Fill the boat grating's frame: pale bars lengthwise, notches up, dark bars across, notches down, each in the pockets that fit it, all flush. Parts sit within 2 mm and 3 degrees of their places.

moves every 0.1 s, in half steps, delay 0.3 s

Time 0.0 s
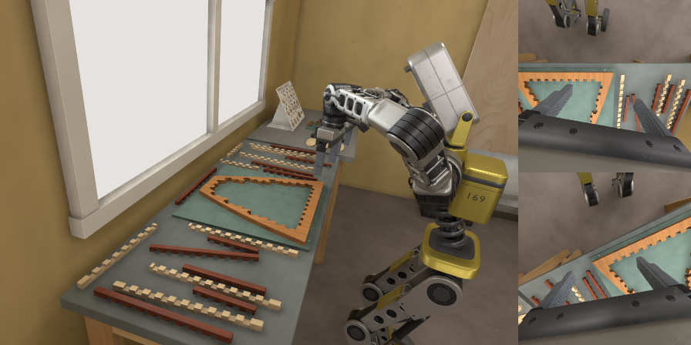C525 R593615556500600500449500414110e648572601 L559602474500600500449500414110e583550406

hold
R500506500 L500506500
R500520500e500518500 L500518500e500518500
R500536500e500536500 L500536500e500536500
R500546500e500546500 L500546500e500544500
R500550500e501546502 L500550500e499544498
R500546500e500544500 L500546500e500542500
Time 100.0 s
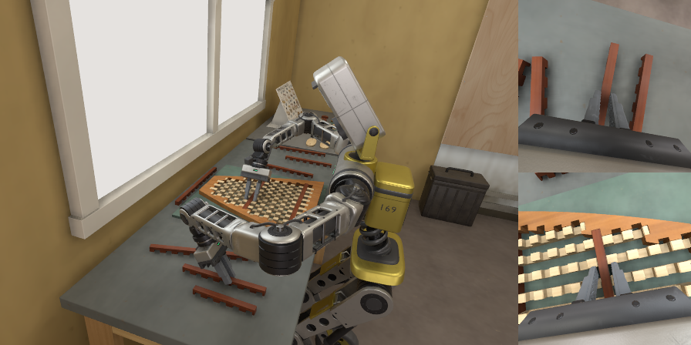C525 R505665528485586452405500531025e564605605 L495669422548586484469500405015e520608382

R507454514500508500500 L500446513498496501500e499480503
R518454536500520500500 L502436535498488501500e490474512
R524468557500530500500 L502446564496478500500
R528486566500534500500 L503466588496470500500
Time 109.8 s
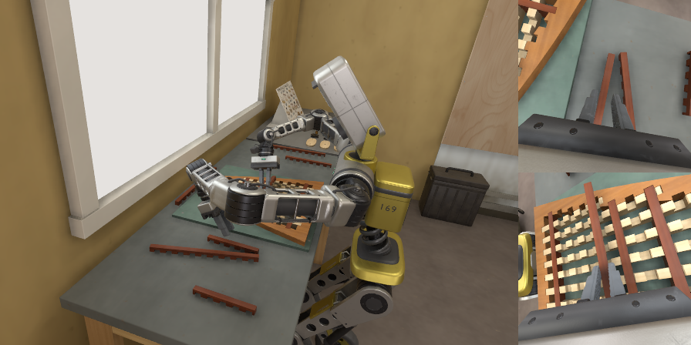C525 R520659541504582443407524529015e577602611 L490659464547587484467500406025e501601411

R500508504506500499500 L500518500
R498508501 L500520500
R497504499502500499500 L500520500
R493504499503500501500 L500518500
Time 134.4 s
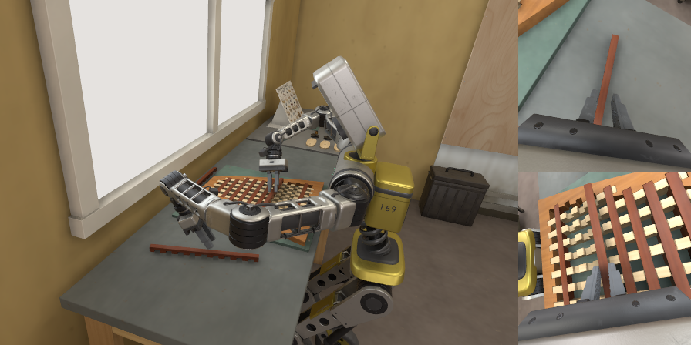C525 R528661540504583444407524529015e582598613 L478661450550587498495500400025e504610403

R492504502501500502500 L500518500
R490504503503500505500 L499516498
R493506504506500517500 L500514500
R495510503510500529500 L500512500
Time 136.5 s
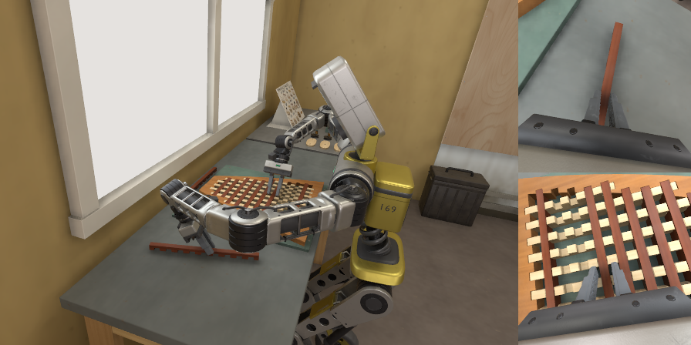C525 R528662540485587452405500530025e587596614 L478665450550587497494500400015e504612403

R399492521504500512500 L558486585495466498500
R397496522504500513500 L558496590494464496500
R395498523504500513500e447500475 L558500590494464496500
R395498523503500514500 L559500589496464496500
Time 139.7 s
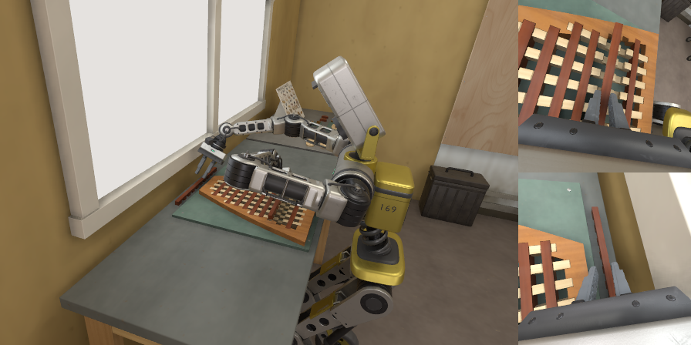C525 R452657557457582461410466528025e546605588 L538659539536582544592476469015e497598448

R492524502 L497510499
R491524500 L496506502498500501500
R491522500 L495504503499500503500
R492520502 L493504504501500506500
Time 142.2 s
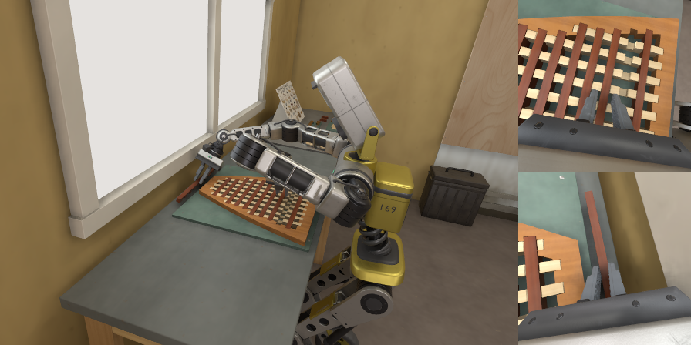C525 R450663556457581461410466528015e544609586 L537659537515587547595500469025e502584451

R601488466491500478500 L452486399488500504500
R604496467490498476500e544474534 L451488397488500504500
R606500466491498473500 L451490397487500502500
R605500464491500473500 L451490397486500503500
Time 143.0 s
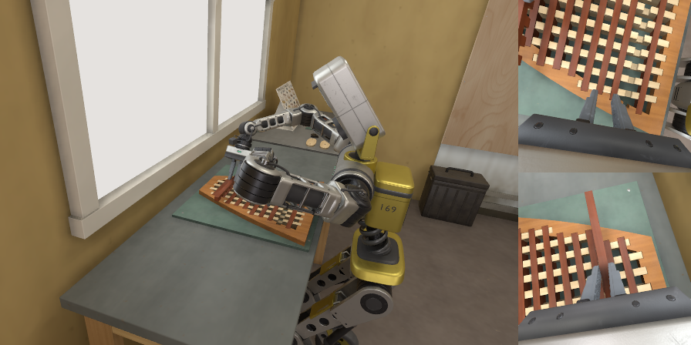C525 R492653542482586452405498531015e564595603 L515650493510594533595500470025e509586404

R591500468493500477500 L451490397486500503500
R578502473492498479500e521498512 L450490398487500504500
R557502481493498486500 L449490396487500504500
R539500488496498491500 L448488394487500504500
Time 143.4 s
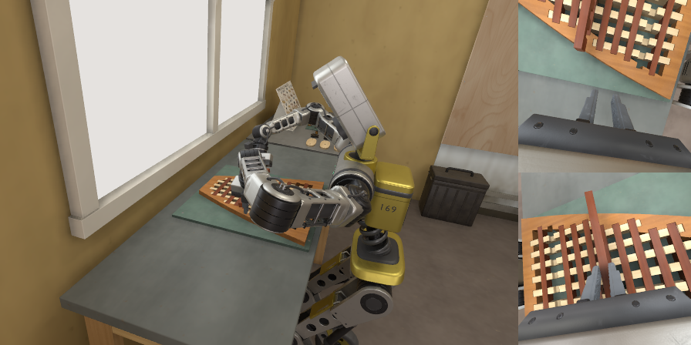C525 R513653534497584446406516530015e571594607 L504647471508597525595500469025e518591388

R520500495 L449488396487500504500
R505500497 L447488397487500504500
L449488396488500504500
L449488396488498504500
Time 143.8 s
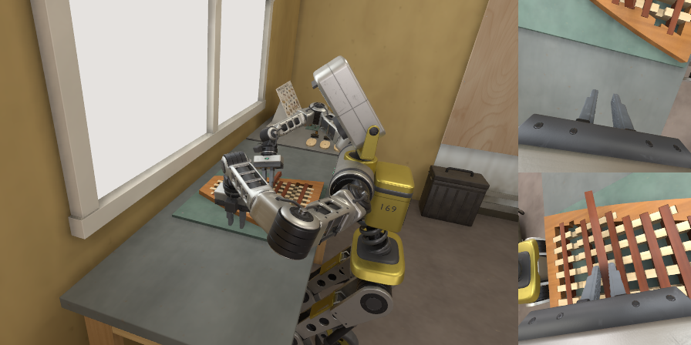C525 R522654531503582443407524529015e574594608 L495645451505598517595500469025e525596380

L449490396487498504500
L450490398486500503500e513500494
L453490405486500503500
L459488417488500504500
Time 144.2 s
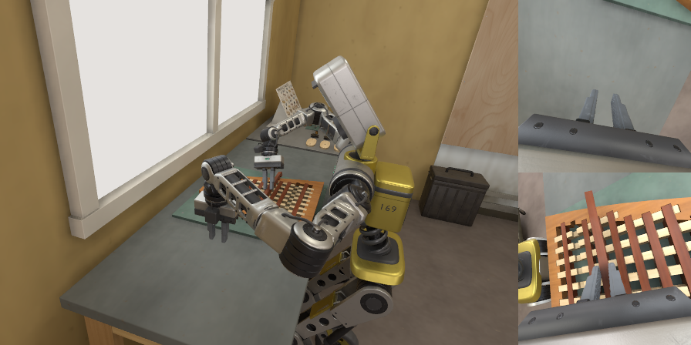C525 R522654531504582443407524528015e574594609 L483642430503599510595500470025e531601374

L470494439492500502500
L480496459495500503500
L489498478
hold
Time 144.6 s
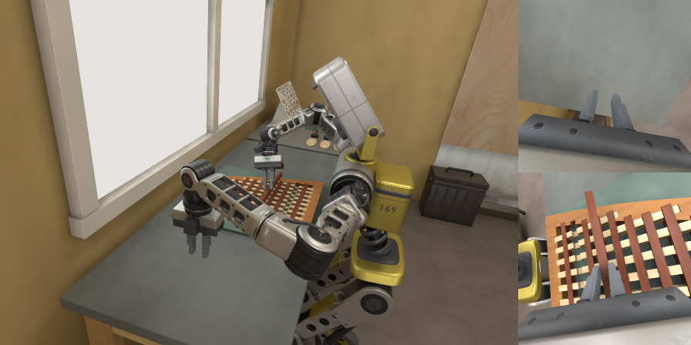C525 R522654531504582443407524528015e574595609 L474639410501600502595500469025e533602373

hold
hold
B495500500
B482500500
B467500500
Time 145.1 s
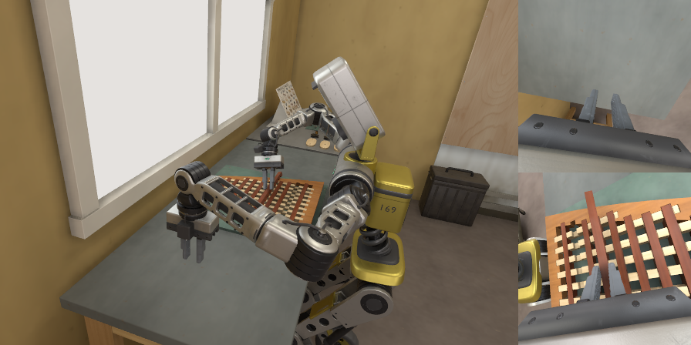C525 R522654531504582443407524528015e574595609 L472639407500600501595500469025e534602373

B457500500
B457500500
B466500500
B482500500
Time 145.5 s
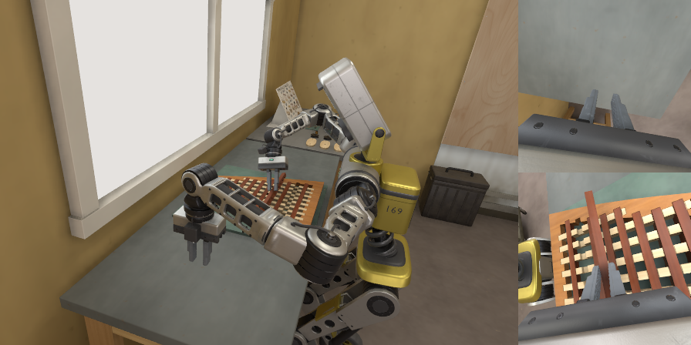C525 R529654529504582443407524528015e581595606 L479639405500600500595500469025e540602371

hold
hold
hold
hold
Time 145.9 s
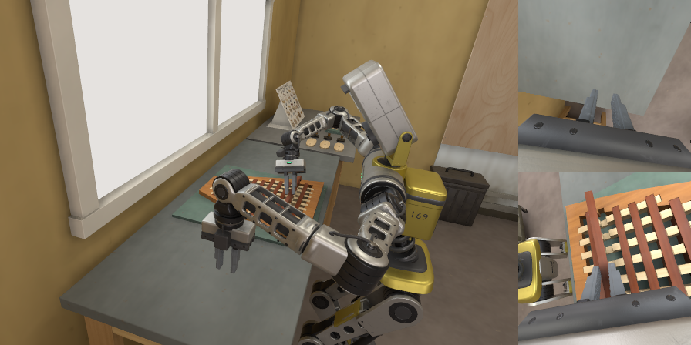C525 R544653524503582443407523529015e595595602 L494639400500600500595501469025e555602366

hold
hold
R500510500
R500518500
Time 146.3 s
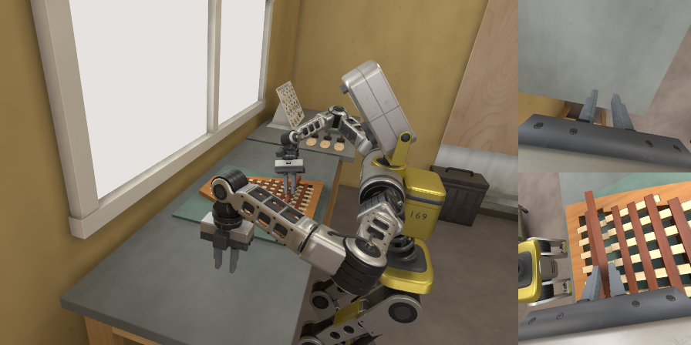C525 R543654524504582443407524528015e594595602 L492639400500600500595500469025e554602366

R498520501
R500514500
R500508500
hold
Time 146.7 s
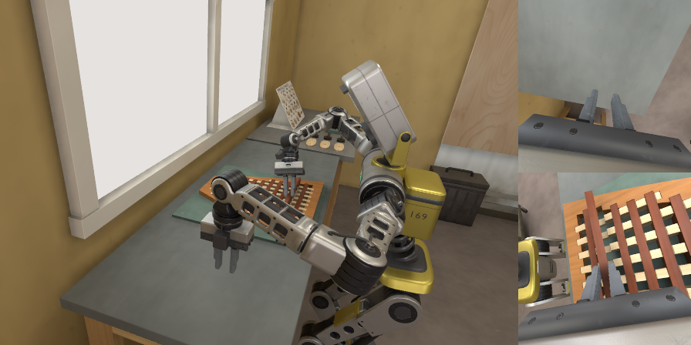C525 R543656524504582443407524528015e594596602 L493639400500600500595500469025e554602366

hold
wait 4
R501506502500502500500
R501514502
R500512504
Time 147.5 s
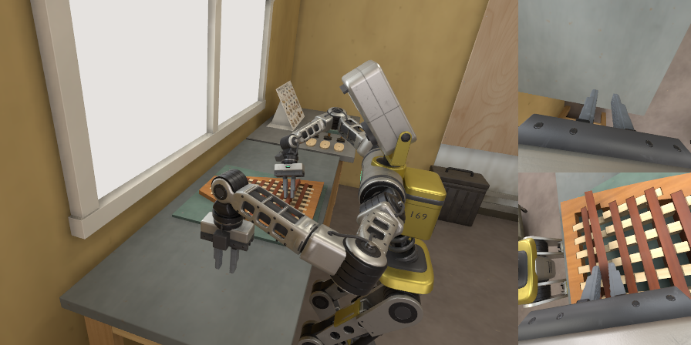C525 R543658524504582443407524528015e594597602 L493639400500600500595500469025e554602366

R501508506
R503508505502502499500
R502510504504502498500
R498508501504500498500
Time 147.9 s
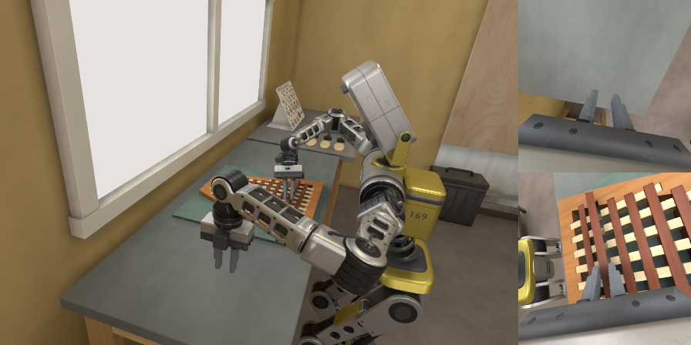C525 R543660525503582443407524529015e594597602 L493639400500600500595500469025e554602366

R496506500
R494506501504500503500
R492506502505500506500
R496508502507500514500
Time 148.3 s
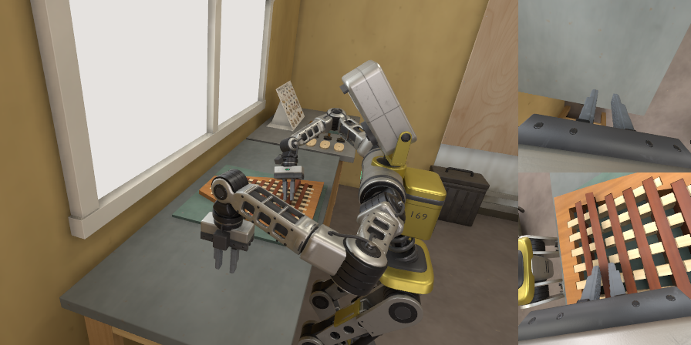C525 R543661526504583445408524530015e593597602 L493639400500600500595500469025e554602366

R498508501508500525500
R500514500508500530500
R502516499509500527500
R502514499505500515500e507490501
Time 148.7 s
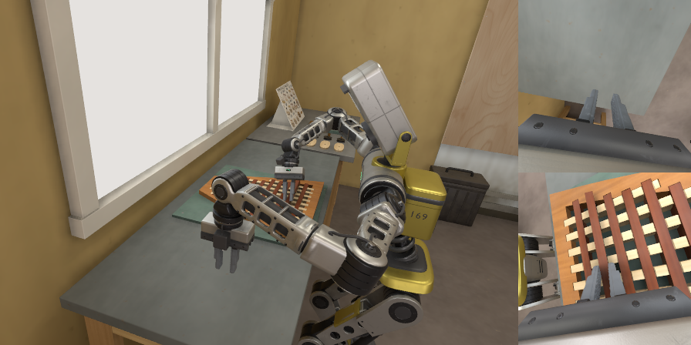C525 R542662526495586449406513531015e595596602 L493639400500600500595500469025e554602366

R502510499501500506500
hold
hold
hold
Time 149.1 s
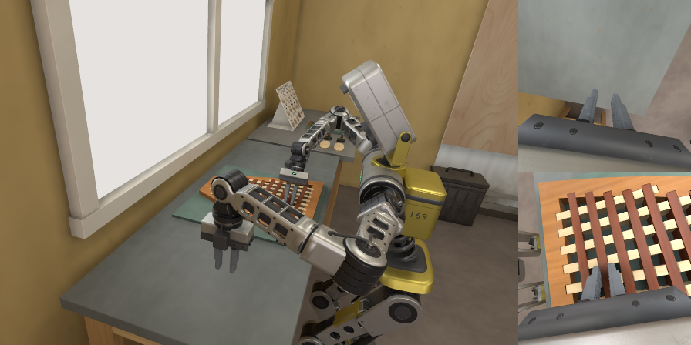C525 R543665525484586452405500531015e597595603 L493639400500600500595500469025e554602366

R500502500500500500510
hold
hold
hold
R501490502
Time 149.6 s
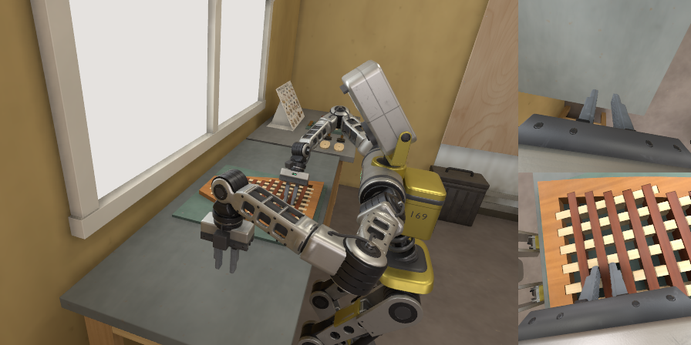C525 R543665525484586452405499531025e597595603 L493639400500600500595500469025e554602366

R501468502
R506452517504500498500
R514448547509500496500
R521454574515500495500
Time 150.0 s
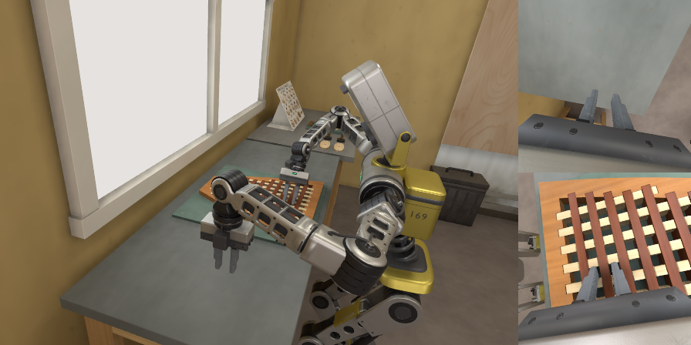C525 R543664526484586452405499531025e598595603 L493639400500600500595500469025e554602366

R525466590517500494500e564498517
R528474598519500493535e565500515
R530478601521500492500
R529478604522500494500
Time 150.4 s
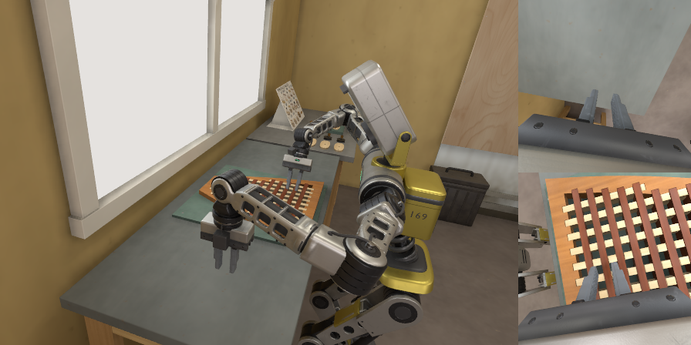C525 R546653537486590459405499531025e607593606 L493639400500600500595500469025e554602366

R529480604522500494500
R529480604521500492500
R529480604521500492500
R527478605522500494500e534512501
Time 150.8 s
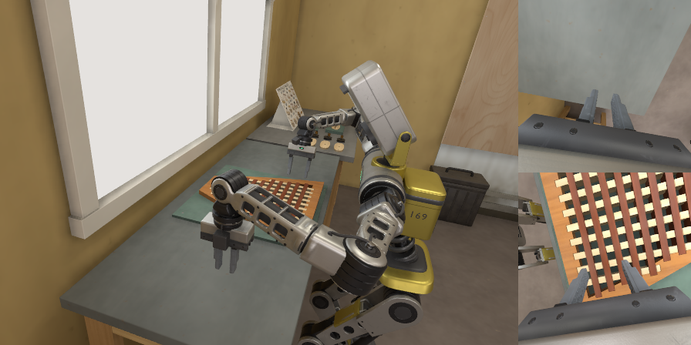C525 R553648559490596472405499531060e620594608 L493639400500600500595500469025e554602366

R529478604521500492500e531508500
R527480596521500492500e522510500
R523484587519500493500e518508500
R518488569515500495500
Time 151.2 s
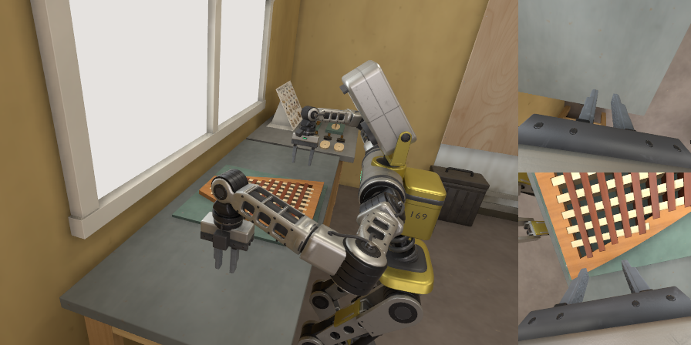C525 R560643581495599486405500531060e630598609 L493639400500600500595500469025e554602366

R513490549512500496500
R508494530
R503498514
R500500504502500499500
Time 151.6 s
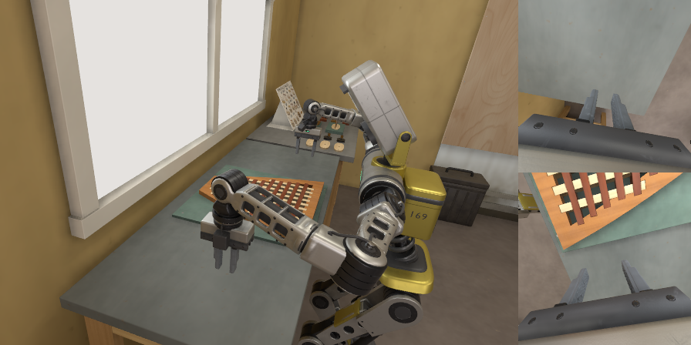C525 R565640597499600498405500531060e634600609 L493639400500600500595500469025e554602366

hold
hold
hold
hold
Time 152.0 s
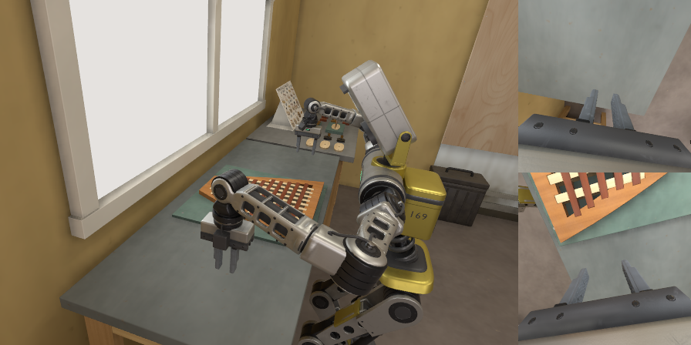C525 R565639600500600500405500531060e635601609 L493639400500600500595500469025e554602366

hold
hold
hold
hold
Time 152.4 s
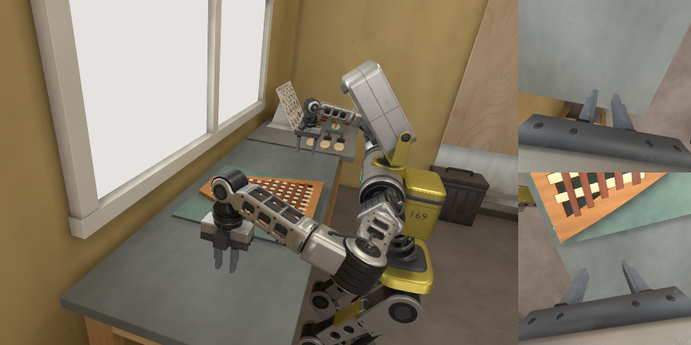C525 R565639600500600500405500531060e635601609 L493639400500600500595500469025e554602366

hold
hold
hold
hold
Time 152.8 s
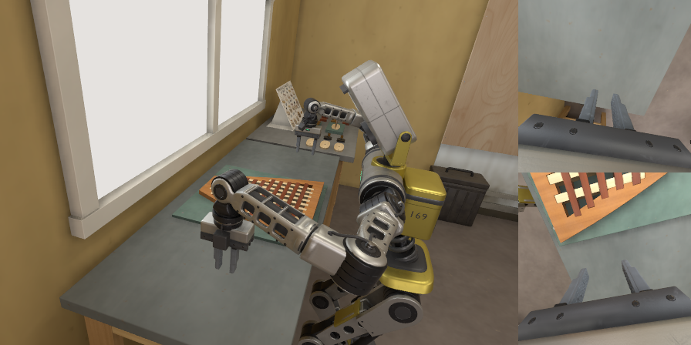C525 R565639600500600500405500531060e635601609 L493639400500600500595500469025e554602366

done
